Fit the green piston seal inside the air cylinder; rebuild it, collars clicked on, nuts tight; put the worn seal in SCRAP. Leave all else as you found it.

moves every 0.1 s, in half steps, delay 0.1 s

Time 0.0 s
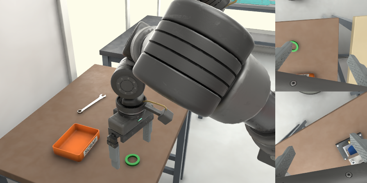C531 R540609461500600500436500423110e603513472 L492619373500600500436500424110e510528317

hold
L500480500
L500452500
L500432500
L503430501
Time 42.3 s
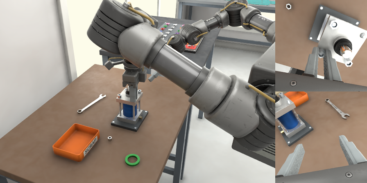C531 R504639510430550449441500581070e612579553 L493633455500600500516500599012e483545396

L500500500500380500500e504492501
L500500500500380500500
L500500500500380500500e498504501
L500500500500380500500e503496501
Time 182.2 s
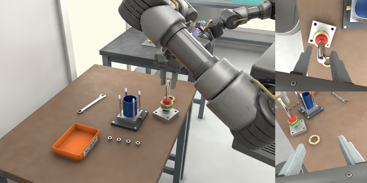C531 R550625526430550449441500581066e662573557 L526627470500600500422500563036e500538417

hold
hold
R500500500 L500500500500500500464
hold
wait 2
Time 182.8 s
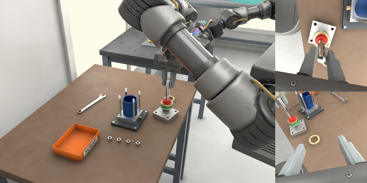C531 R550625526430550449441500581066e662573557 L526627470500600500422500563023e500538417

hold
hold
L497478499500498500500
L491454499500496500500
L472430497502492499500e509456465
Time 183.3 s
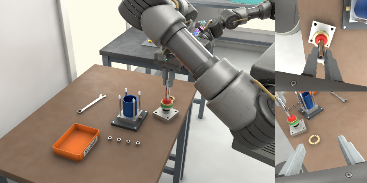C531 R550625526430550449441500581066e662573557 L526625470500600500422500562014e500537416

L451416492500486500500
L428414487500482500500
L414420485501480502500e511452452
L401434483501480502500e510458456
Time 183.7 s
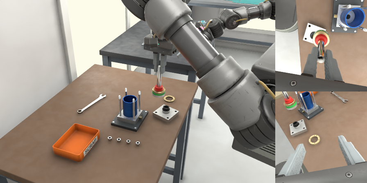C531 R550625526430550449441500581066e662573557 L515609468501600499416501554014e502528409

L395448483501480502500e505474466
L401478483500482500500e491498480
L413504486500484500500e483510489
L442528492501490502500
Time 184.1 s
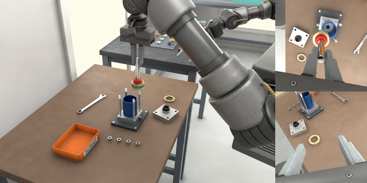C531 R550625526430550449441500581066e662573557 L495601465501600500409501543014e502523402

L475540496
L497546499500498500500
L502542499
L502528499
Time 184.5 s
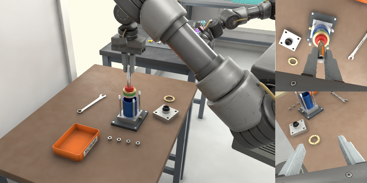C531 R550625526430550449441500581066e662573557 L489609464500600500408500539014e498528401

hold
hold
hold
hold
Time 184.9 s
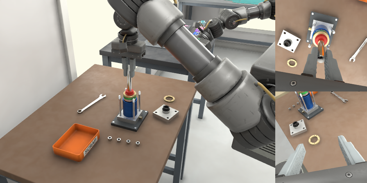C531 R550625526430550449441500581066e662573557 L489612464500600500408500539014e496530402

hold
L498510501
L500520500
L500518500
hold
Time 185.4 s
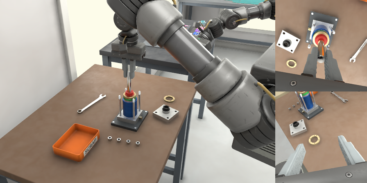C531 R550625526430550449441500581066e662573557 L489614464500600500408500539014e495531402

hold
hold
hold
L500516500
L500536500
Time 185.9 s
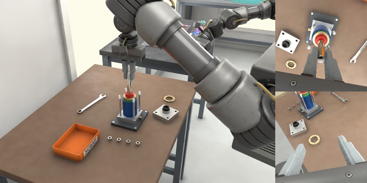C531 R550625526430550449441500581066e662573557 L489615464500600500408500539014e495532402

L501548497
L501548497
L499544498e487522506
L502538499e492518507
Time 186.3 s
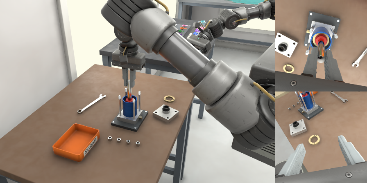C531 R550625526430550449441500581066e662573557 L489624464500600500408500539014e491537403

L502522499
hold
L500498500
hold
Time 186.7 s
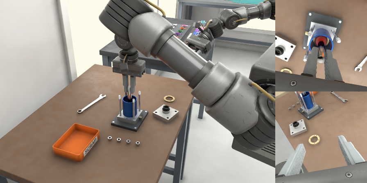C531 R550625526430550449441500581066e662573557 L489630464500600500408500539014e490540404

hold
L500500500500500500540
L500500500500500500540
L500500500500500500540
L500498500500500500540
